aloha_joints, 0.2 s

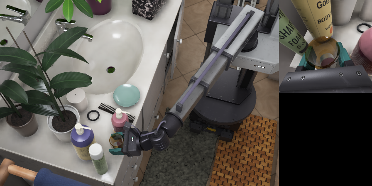R joints 18 159 159 -66 -59 78, 778 -385 59, 24 -91 -34, -97 -26 0, 53. Torso joints 432. Base. Camera 1242 -103 1257, -51 -19 -84, -31 95 -2
[0.311, 0.159, 0.159, -1.159, -1.038, 1.354, 0.57, 0.432, 0.000, 0.000, 0.000]

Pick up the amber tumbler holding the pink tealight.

[0.311, 0.159, 0.159, -1.157, -1.039, 1.353, 0.51, 0.456, 0.000, 0.000, 0.000]
